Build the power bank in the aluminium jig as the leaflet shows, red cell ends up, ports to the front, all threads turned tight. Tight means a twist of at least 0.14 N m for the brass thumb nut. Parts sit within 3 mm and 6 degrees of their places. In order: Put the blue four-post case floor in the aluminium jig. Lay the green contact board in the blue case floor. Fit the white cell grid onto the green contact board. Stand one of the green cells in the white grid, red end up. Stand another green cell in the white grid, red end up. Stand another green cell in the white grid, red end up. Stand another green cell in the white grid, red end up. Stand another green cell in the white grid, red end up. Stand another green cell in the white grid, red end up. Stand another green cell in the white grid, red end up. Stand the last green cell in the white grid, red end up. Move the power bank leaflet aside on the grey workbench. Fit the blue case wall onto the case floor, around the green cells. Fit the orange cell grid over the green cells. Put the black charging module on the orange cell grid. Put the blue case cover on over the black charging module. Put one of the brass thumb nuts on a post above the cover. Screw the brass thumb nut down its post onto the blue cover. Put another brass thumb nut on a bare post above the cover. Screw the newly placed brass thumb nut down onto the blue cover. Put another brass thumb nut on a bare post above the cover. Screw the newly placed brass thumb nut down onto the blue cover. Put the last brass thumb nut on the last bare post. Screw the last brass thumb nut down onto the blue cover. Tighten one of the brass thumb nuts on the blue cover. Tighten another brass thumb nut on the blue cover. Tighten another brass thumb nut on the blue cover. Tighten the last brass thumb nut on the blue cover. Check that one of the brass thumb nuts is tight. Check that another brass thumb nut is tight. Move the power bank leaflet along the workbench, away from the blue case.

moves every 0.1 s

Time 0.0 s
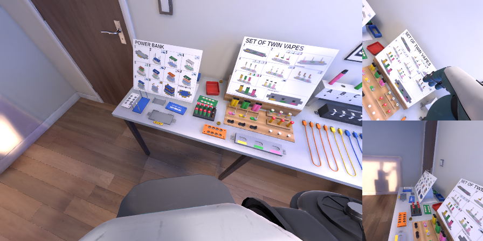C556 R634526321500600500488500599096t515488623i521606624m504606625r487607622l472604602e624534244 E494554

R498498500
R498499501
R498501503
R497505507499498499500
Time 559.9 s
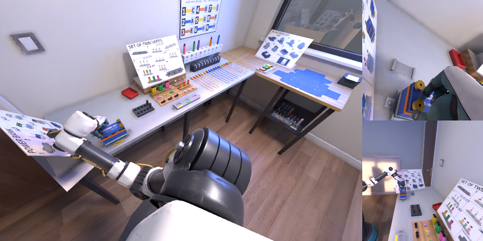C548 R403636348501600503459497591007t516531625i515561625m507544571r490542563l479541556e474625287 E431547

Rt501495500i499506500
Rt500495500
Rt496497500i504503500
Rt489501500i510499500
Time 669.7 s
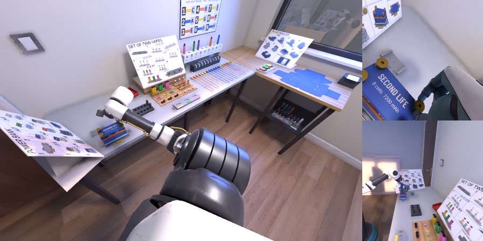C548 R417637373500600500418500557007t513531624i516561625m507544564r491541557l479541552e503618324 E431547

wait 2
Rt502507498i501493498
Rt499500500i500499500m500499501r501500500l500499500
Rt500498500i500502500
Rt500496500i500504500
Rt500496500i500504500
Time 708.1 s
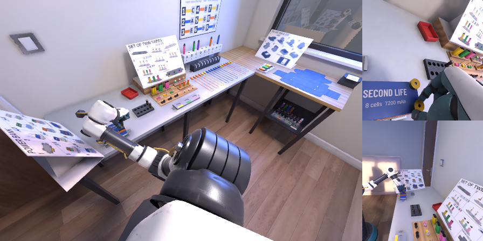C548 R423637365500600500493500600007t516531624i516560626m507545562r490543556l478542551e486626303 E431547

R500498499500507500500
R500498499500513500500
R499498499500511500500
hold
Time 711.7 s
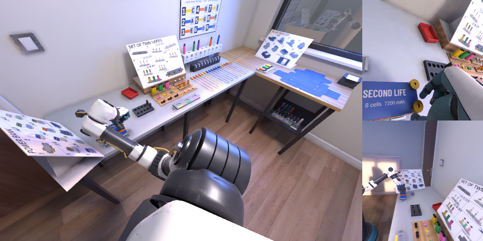C548 R423636365500600500487500599016t515525624i515569625m507543574r490540566l479539560e487626304 E431547

R501498498500481500500
R501498498500481500500
R500498499500481501500
R500498499500481501500
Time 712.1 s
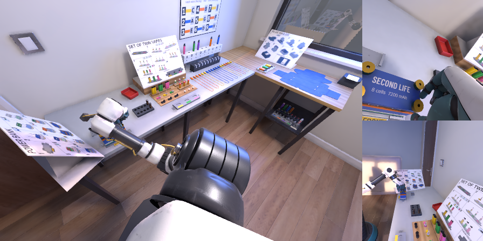C548 R423636364501600500464500593016t515525624i515569625m507543574r490540566l479539560e495626309 E431547

R501498499500481500500
R501498498500481500500
R500498498500481500500
R500498498500481501500
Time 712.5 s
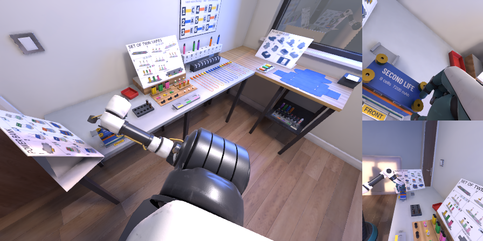C548 R423636364501600500440500580016t515525624i515569625m507543574r490540566l479539560e503624315 E431547

R500498499500482501500
R500499499500488500500
R500500499
hold
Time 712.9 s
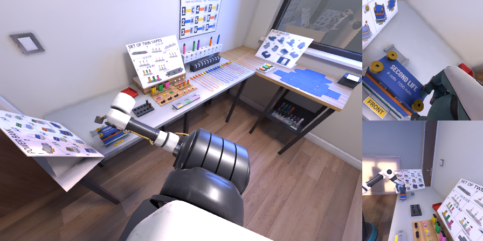C548 R423636364500600500424500565016t515525624i515569625m507543574r490540566l479539560e508622320 E431547

R500499499
hold
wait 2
R500499499
R500500499t500505500i500495500
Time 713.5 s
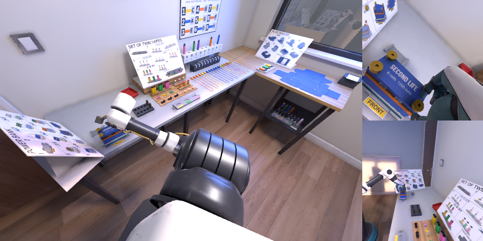C548 R423636364500600500425500566016t515525624i515569625m507543574r490540566l479539560e509622320 E431547

hold
R500499499t500505500i500495500
Rt500505500i501494500
Rt500504500i501495500
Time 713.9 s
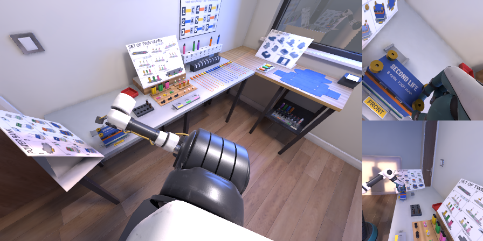C548 R423637365500600500425500566008t515530625i515563626m507543574r490540566l479539560e509622320 E431547

Rt500501499i500498499
Rt501507497i501493497m500500499r500500499l500500499
Rt501514495i502486495m500500497r500500497l501500497
Rt502518494i503483494
Rt501517495m500500497r500500497
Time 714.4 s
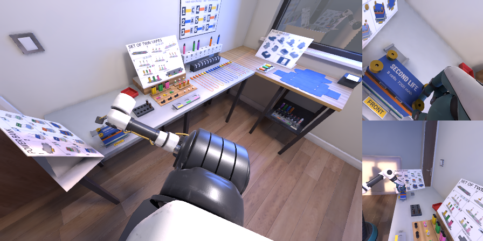C548 R423637364500600500425500566006t515531624i516562625m507544572r490540564l479539557e509622319 E431547

Rm500500497r500500497l501500497
Rm500500497
Rm500500497r500500497
Rm500500497r500500497l500500498
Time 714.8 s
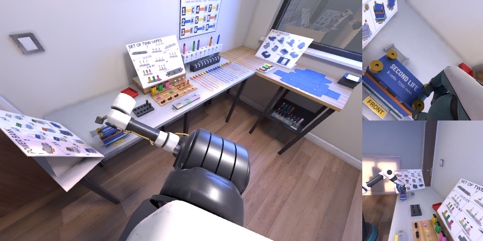C548 R423637364500600500425500566006t515532624i516562625m507544568r491540561l480539555e509622319 E431547

R500498499500504500500t503525491i504476490m500500497
R500498499500511500500t504532486i506469485m500500497r499501498l500501498
R500498499500516500500t504533485m500500497r499501498
R500498499500518500500i506468485l500501499
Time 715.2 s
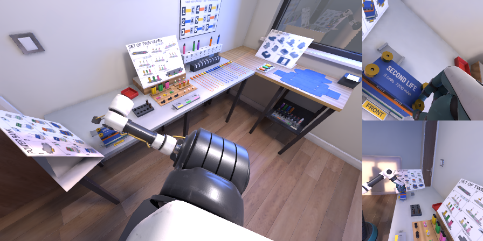C548 R423637364500600500432500573005t514532624i516561625m507544565r490541558l479540553e505624316 E431547

R500498499500514500500m500501498r500501499l500501499
R501498499500508500500
R501498499t509534484r500501499l500501499
hold
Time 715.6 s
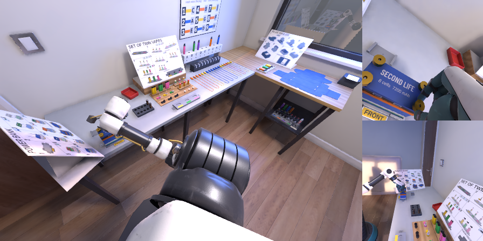C548 R423637365500600500444500583005t512532624i517560625m507545563r490542557l478541551e501625313 E431547

hold
Rt510534485i505469484r500501499
R501498499500501500500
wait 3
R501498499500501500500t511534484
R501498499500502500500
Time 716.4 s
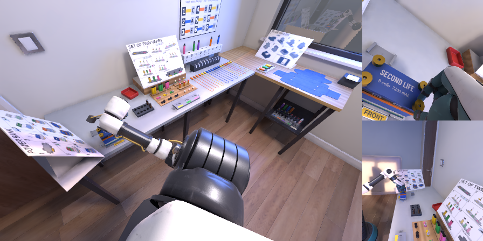C548 R423637365500600500445500584006t513532624i517560625m507545563r490543556l478541551e501625313 E431547

hold
hold
hold
hold
hold
Rt512534484
hold
hold
R500498499500500500500
hold
hold
Rt513534484i505470485
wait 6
Rt514535483
hold
hold
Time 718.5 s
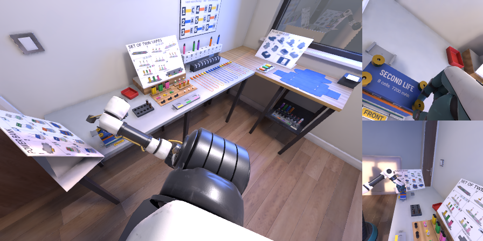C548 R423637365500600500445500584006t514532624i516560625m507545563r490543556l478541551e501625313 E431547

R500498499501502500500
hold
R500498499500502500500
hold
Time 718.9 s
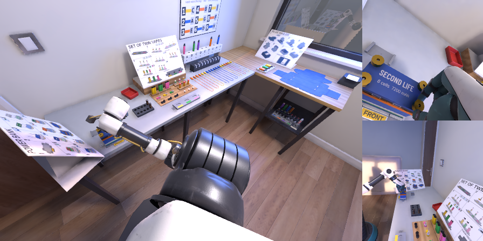C548 R423637365500600500446500584006t514532624i516560625m507545563r490543556l478541551e500625312 E431547

hold
Rt511527489i503477490
Rt504510498i501492498
Rt499499500i497501500
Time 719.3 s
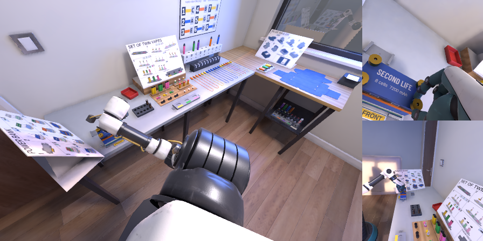C548 R423637365500600500447500585007t516531624i522561626m507545563r490543556l478541551e500625312 E431547

Rt498496500i492504500
Rt500495499i497504499
Rt501493499i498507499m500499505r500500503l500500503
Rt501496500m500498507r500499503l500499503
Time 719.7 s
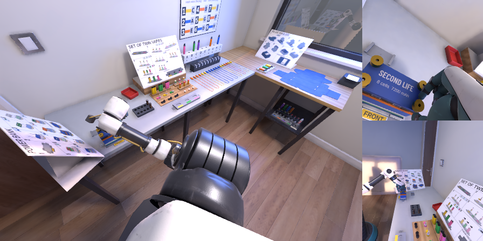C548 R423637365500600500447500585014t514526624i517566625m507544564r490543556l478541551e500625312 E431547

Ri498503500m499499509r500498507l501498506
Rt500501501r500499504l500499504
R500497499m499501504l500500503
R500495499t500501500m500500502r500500502l500500502
